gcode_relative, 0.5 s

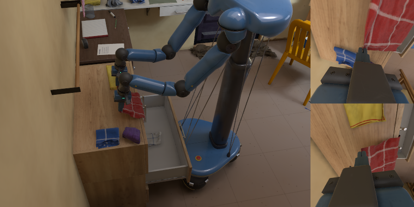R 629 -81 913, 19 0 -98, -98 -1 -19, 1. L 631 135 903, 20 0 -98, -98 0 -20, 2. Base. Camera 643 1333 2124, -13 -70 -71, -98 17 1

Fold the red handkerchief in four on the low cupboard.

T1 G91 G1 X32.5 Y0.2 Z-17.8 A0.0 B0.0 C0.0 S1.0
T2 G91 G1 X32.4 Y0.0 Z-17.9 A0.0 B0.0 C0.0 S0.3
